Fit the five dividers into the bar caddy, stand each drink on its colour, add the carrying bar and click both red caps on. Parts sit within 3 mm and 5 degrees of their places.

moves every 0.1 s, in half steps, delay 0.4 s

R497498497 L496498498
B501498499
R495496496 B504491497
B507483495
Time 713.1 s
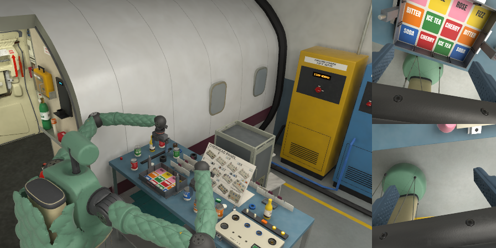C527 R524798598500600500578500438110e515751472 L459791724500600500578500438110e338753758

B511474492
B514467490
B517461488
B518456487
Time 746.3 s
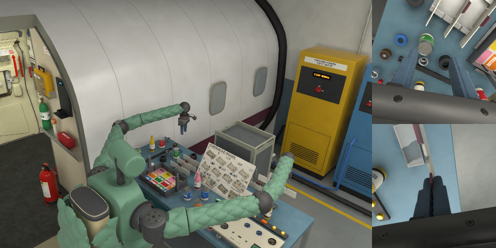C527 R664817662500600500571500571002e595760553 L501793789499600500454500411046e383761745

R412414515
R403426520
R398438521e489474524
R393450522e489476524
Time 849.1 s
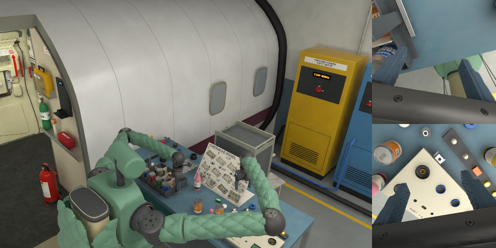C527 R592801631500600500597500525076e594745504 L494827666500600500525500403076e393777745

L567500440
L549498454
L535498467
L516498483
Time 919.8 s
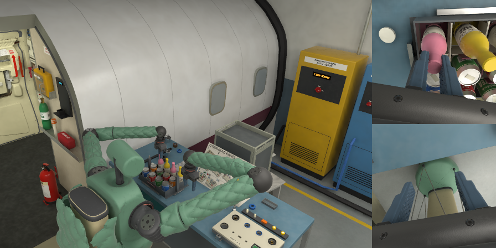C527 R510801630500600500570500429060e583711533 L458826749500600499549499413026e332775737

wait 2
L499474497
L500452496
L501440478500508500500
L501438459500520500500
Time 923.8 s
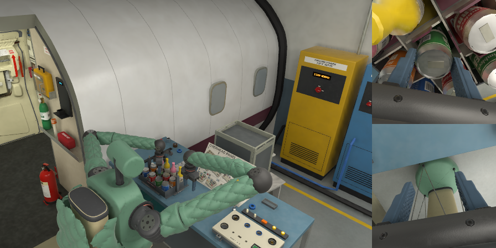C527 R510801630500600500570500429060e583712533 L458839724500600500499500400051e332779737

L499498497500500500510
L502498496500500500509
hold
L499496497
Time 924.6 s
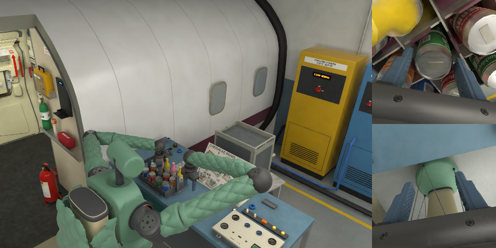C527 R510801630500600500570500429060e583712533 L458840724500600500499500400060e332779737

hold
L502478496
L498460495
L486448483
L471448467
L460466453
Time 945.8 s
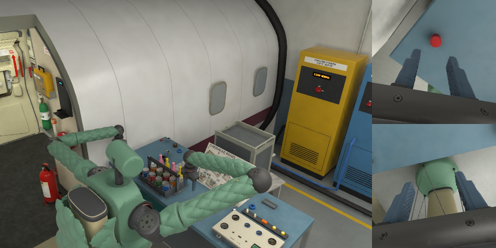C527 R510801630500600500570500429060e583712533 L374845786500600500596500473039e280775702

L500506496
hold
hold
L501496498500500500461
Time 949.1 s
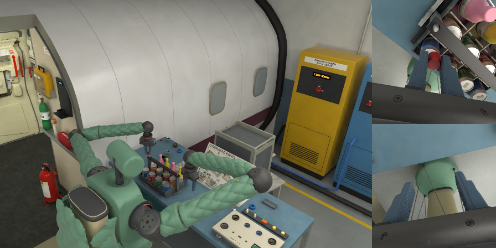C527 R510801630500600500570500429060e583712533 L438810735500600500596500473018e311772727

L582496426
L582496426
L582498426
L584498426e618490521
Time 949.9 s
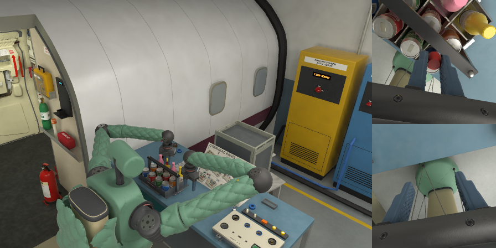C527 R510801630500600500570500429060e583712533 L475810703500600500596500473018e354769743

L521496479
hold
hold
hold
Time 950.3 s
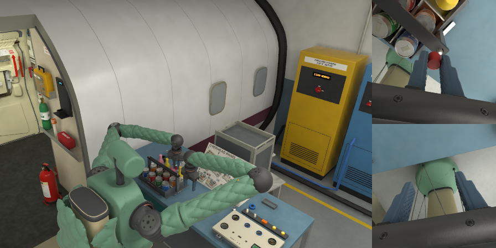C527 R510801630500600500570500429060e583711534 L489810691499600500596501473018e375767745

hold
hold
L501524498
L498548499
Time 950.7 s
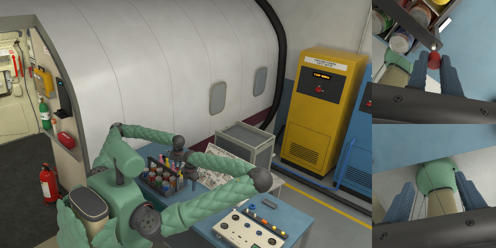C527 R510801630500600500570500429060e583711534 L491810690500600500596500473018e379767745

L498544499
L499524497
L499514497e504504500
L499514497
L499514497
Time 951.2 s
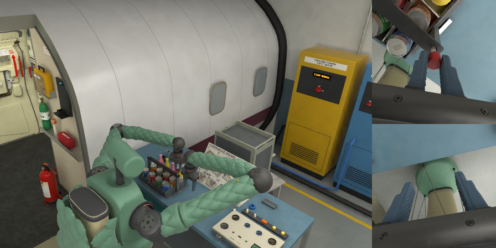C527 R510801630500600500570500429060e583711534 L491815690500600500596500473018e379770746

L499516497
L499520497
L501524498
L501526498
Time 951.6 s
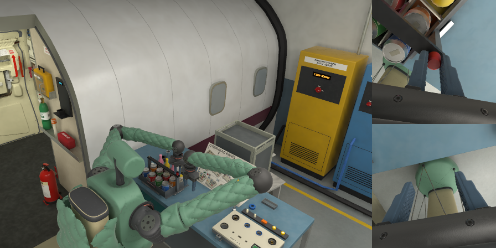C527 R510801630500600500570500429060e583712533 L491820690500600500596500473018e378771746

hold
L501512498
L499506497
L499500497
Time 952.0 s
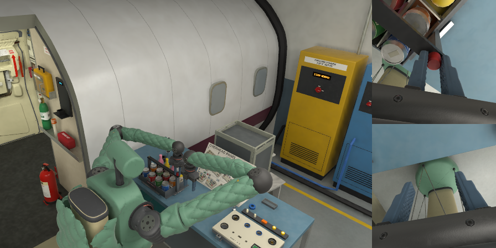C527 R510801630500600500570500429060e583712534 L491821690500600500596500473019e379772746

L499494497
hold
hold
hold
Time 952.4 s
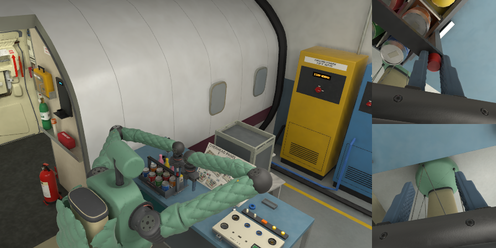C527 R510801630500600500570500429060e583712534 L491822690500600500596500473019e379772746

L501494498
hold
hold
hold
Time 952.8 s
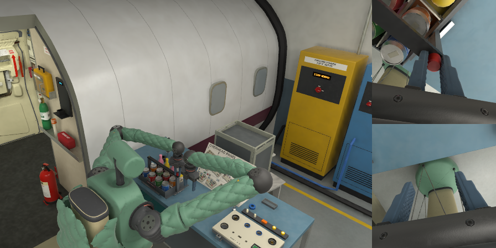C527 R510801630500600500570500429060e583712533 L491822690500600500596500473018e378772746

hold
hold
L499498497
hold
hold
hold
L499498497500500500510
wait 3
L499488497
L501466498
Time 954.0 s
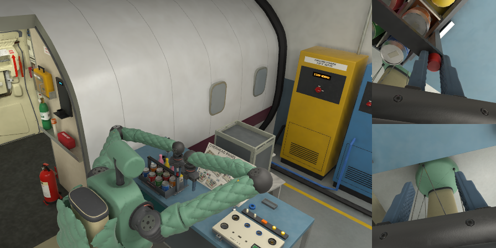C527 R510801630500600500570500429060e583712533 L491822690500600500596500473018e378772746

L497452512
L488454545503504499500
L478464578503506499500
L472478595503508499500e444500497
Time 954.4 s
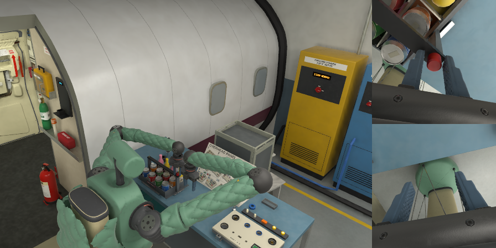C527 R510801630500600500570500429060e583712533 L491821690500600500596500473028e378772746

L472490599503508499509e447502496
L473492602504508500500e452504495
L474492600504508500500e456506495
L474494600505508498500e459506494
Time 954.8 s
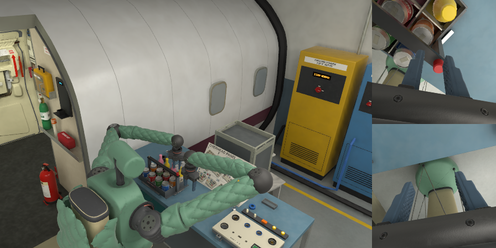C527 R510801630500600500570500429060e583712533 L488812700500600501596500471028e371769745

L474496600505508498500e463504494
L474494600504508500500
L475494598503508499500
L475494598503508497500
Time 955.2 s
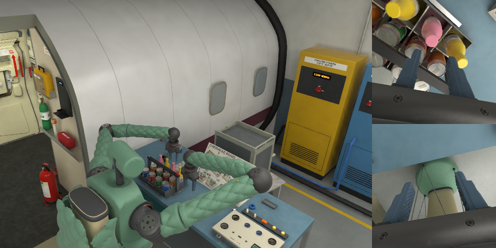C527 R510801630500600500570500429060e583712533 L482811723501600503594500465037e359769744

L471496601505508498500
L473496598505510498500
L475496598504510500500e498498499
L474496600504508500500
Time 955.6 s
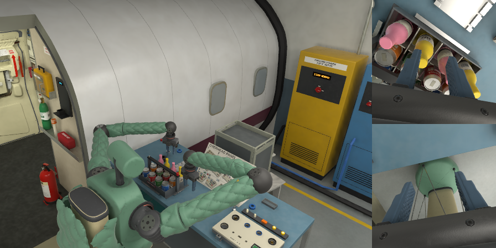C527 R510801630500600500570500429060e583712533 L477811745502600505591500459037e350770742

L475496598505508498500
L474496600505508498500
L474498600503508497500
L475500598503508497500e522498506
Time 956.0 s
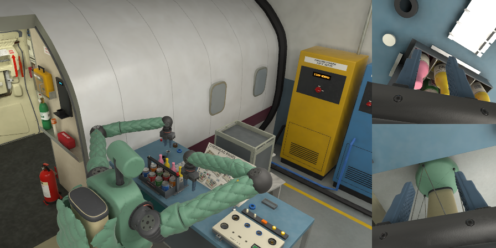C527 R510801630500600500570500429060e583712533 L470811768504600507588500452037e345771741

Re504504511 L474502600505508498500
L475500598505508498500e531506510
Re503502512 L476504597505508498500e535512510
L476516597505508498500
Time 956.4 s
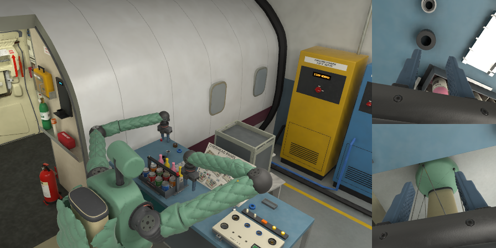C527 R510801630500600500570500429060e583712533 L465811791506599509585499447037e344772741

L474512600505508498500
L476510597503508497500
L476520597503508497500
L477528593505508498500e568512514
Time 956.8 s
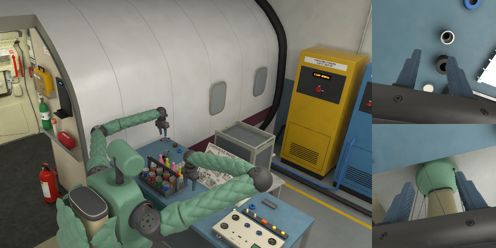C527 R510801630500600500570500429060e583711533 L459812814508599511581500442037e346771742

L479534589505508498500e576510513
L479544585505508498500
L481556575505508498500
L485568561503508497500
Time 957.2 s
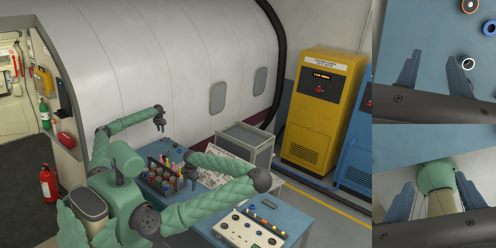C527 R510801630500600500570500429060e583712533 L453817837511599512577499437037e354773743

L492568541503506499500
L497560521503504499500
L500538504503504499500
L499516497503502499500
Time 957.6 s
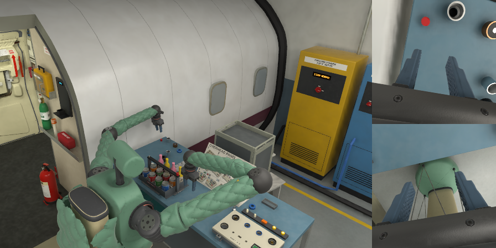C527 R510801630500600500570500429060e583712533 L448828856513598513573500432037e366777745

hold
hold
hold
L512514503
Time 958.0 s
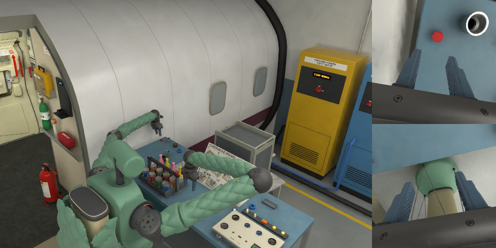C527 R510801630500600500570500429060e583712533 L446841863515598514570500429037e372783745

L521532512
L528546515
L523550513
L514542504
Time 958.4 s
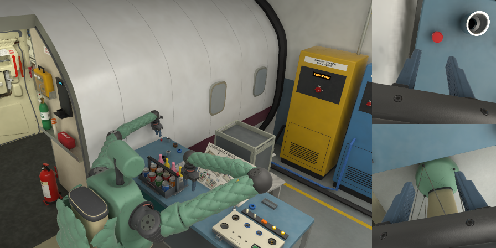C527 R510801630500600500570500429060e583712533 L446841863515598514570500429037e372783745

L502528496
L496512494
L497504492
hold
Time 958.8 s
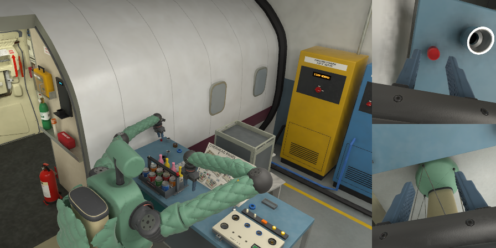C527 R510801630500600500570500429060e583712533 L451852867515598514570500429037e386788745

L499496493
L499494493502500501463
hold
L498494495
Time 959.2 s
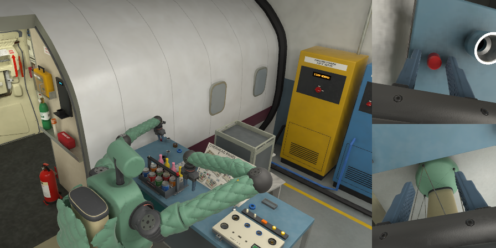C527 R509801630500600500570500429060e583712533 L452857867515598514570500429037e388790745

hold
hold
hold
hold
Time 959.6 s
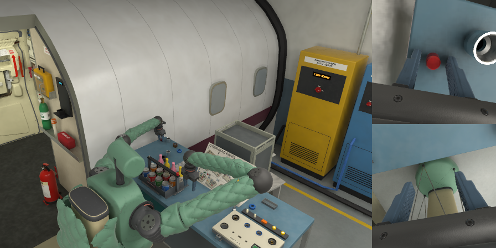C527 R510801630500600500570500429060e583712533 L452857867514598515570500429029e387790745

hold
hold
hold
L497492492
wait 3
L499474493e542490499
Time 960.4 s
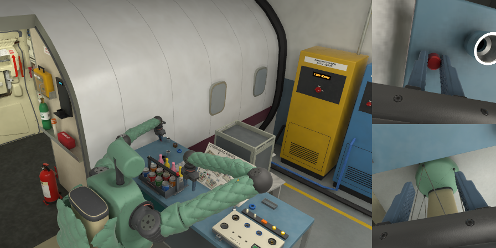C527 R510801630500600500570500429060e583712533 L452857867514598515570500429019e388790745

L499448493
L498418495
L501404489
L497414468
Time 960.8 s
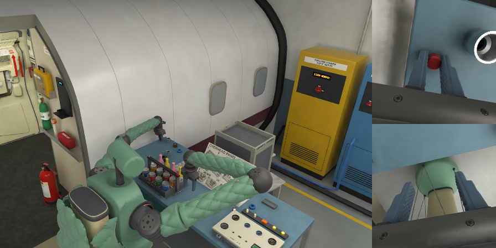C527 R510801630500600500570500429060e583712533 L452856867514598515570500429019e387790745

L493438444e443482500
L488458424e422490497
L490468407e416494492
L487476398e420498492
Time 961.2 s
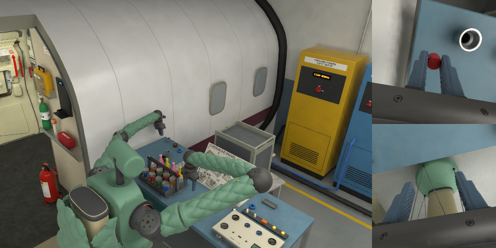C527 R510801630500600500570500429060e583712533 L452840866514598515570501429019e383783745

L489476394e428494489
L490474397
L488472396
L486478395
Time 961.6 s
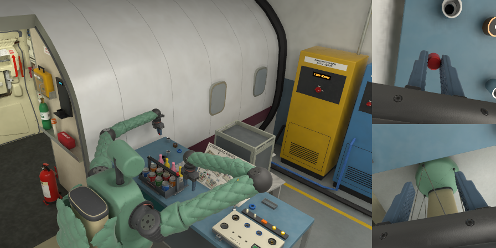C527 R509801630500600500570500429060e583711533 L449831849514598516570501429019e360778744

L487478398
L489478398
L488478396
L489476394
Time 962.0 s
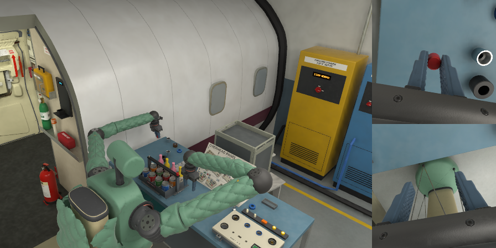C527 R510801630500600500570500429060e583712532 L447826827514598516570501429019e340777740

L489476398e465494486
L488476396e466494482
L487476398e470494484
L487478398
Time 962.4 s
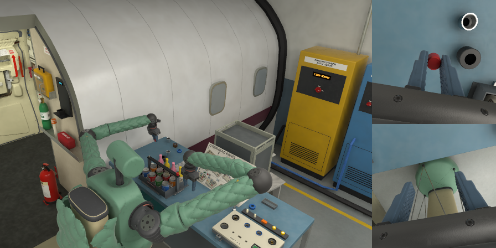C527 R510801630500600500570500429060e583712533 L444822805514598516570501429019e326776735

L488476396
L489476394
L489474394
L488476400
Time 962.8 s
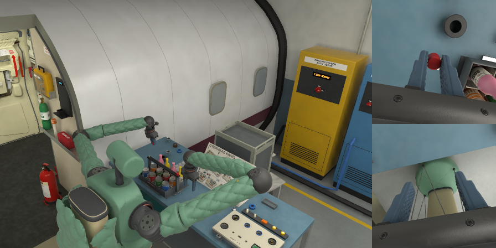C527 R510801630500600500570500429060e583712533 L441817783515598516570501429019e316775730

L489478405
L493480420
L494486440
L496492461
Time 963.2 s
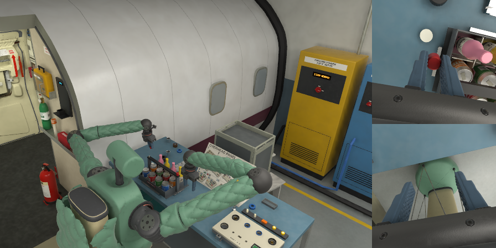C527 R510801630500600500570500429060e583712533 L439812761515598516570501429019e309774726

L499494482498500499500
hold
hold
hold
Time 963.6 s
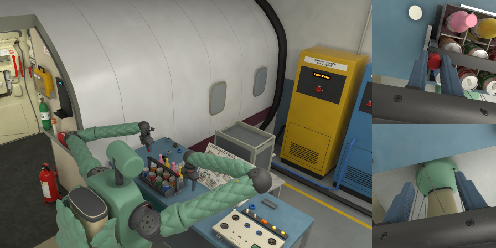C527 R510801630500600500570500429060e583712533 L437809746515598515570501429019e305774724

hold
hold
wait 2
L501526498
L501550498
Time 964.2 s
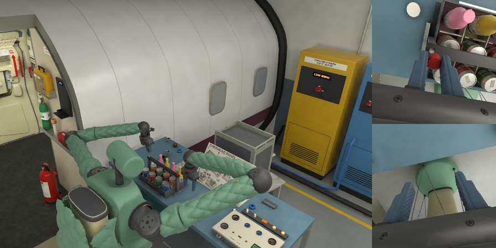C527 R510801630500600500570500429060e583712533 L437809745515598514570500429019e305774723

L498542499
L499524497
L500514496
L500512496
L500514496
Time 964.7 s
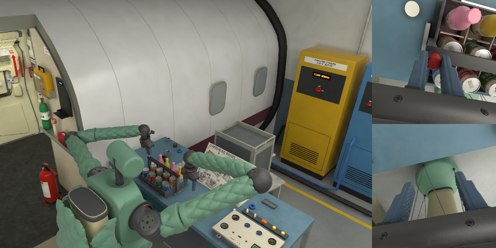C527 R510801630500600500570500429060e583712533 L437816745515598514570500429019e304775723

L500516496
L500518496
L500524496
L500524496
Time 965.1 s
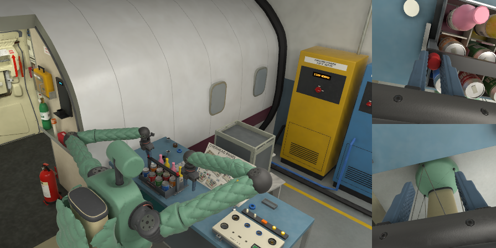C527 R510801630500600500570500429060e583712533 L437820745515598515570500429019e304775723

L500520496
L500512496
L500506496
L500500496
